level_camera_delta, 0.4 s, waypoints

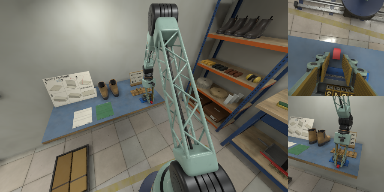R 74 729 776, 11 96 -24, -90 0 -44, 36. Camera 1600, 0 66 76, 100 0 0

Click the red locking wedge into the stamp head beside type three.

R500500500500500500464
